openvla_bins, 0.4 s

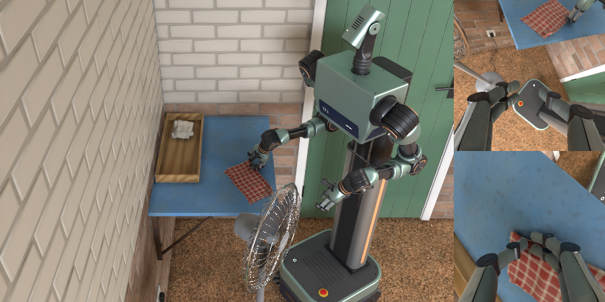R 126 61 2285, -28 47 84, 63 75 -21, 4, tips 0 -11 145, 12 10 147, -12 10 147. L 384 201 1948, -42 41 81, 40 -72 57, 30, tips 0 24 146, 12 -23 147, -12 -23 147. Base. Camera 2322, -1 -78 -63

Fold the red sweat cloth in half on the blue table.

126 129 130 97 144 103 9 128 128 128 128 128 128 128 128 128 128 128 128 128 128 128 60 128 128 128 128 128 128 128 128 128 128 128 128
